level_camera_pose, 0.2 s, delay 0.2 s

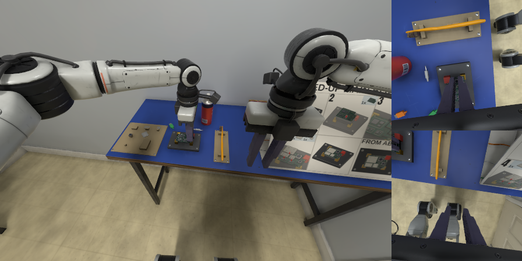R 168 322 203, -1 100 -8, 99 0 -13, 30. L -22 412 375, 0 100 0, -13 0 -99, 8. Base. Head 2 45. Camera 1253, 0 71 71, 100 0 0
R542580301499600492599500487030 L494603344500600500487500401008 B500500500 E500500

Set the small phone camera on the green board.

L494603344500600500487500401014
